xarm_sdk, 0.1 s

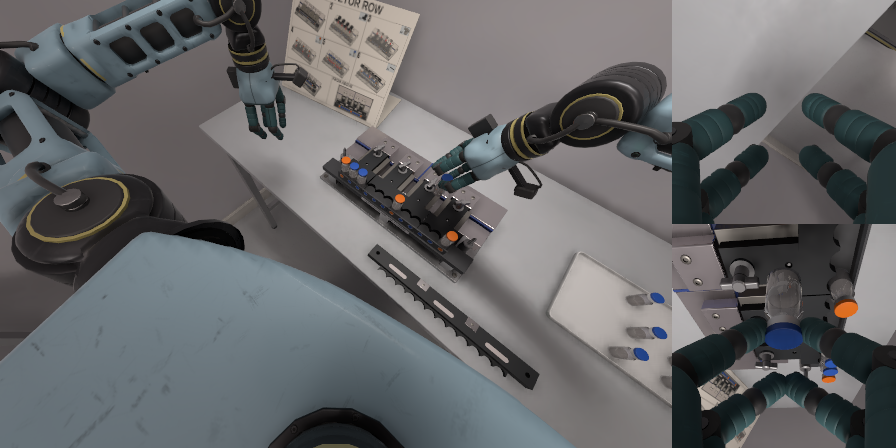R 465 0 196, 13 43 -89, -96 28 0, 15, tips 18 -16 130, 19 16 131, -19 6 127, -19 -5 127. L 387 369 195, 0 0 -100, -89 -46 0, 20, tips 19 18 131, 19 -18 131, -19 -18 131, -19 18 131. Base. Camera 106 33 550, 38 23 -90, 52 -86 0
right.set_servo_cartesian([464.5, -0.4, 195.6, -179.7, 27.0, -105.9])
right.set_gripper_position(116)
right.move_thumb(18.5, -15.8, 130.1)
right.move_index(18.6, 15.7, 130.5)
right.move_middle(-18.6, 6.5, 126.8)
right.move_ring(-18.6, -5.1, 126.8)
left.set_servo_cartesian([386.7, 368.8, 194.7, -179.9, 0.0, -62.7])
left.set_gripper_position(151)
left.move_thumb(18.5, 18.0, 131.3)
left.move_index(18.6, -18.1, 130.8)
left.move_middle(-18.6, -17.8, 131.0)
left.move_ring(-18.6, 17.9, 130.9)
base.move(0.0, 0.0, 0.0)

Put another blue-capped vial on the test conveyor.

right.set_servo_cartesian([448.9, 84.4, 197.0, -179.8, 27.6, -103.4])
right.set_gripper_position(2)
right.move_thumb(18.5, -3.1, 125.5)
right.move_index(18.6, -5.0, 121.5)
right.move_middle(-18.6, -2.6, 122.6)
right.move_ring(-18.6, 4.1, 121.8)
left.set_servo_cartesian([386.7, 369.1, 194.5, -179.9, -0.1, -62.7])
left.set_gripper_position(150)
left.move_index(18.6, -17.6, 131.6)
left.move_middle(-18.6, -17.6, 131.1)
left.move_ring(-18.6, 17.6, 131.1)
base.move(-0.1, 0.0, 0.0)
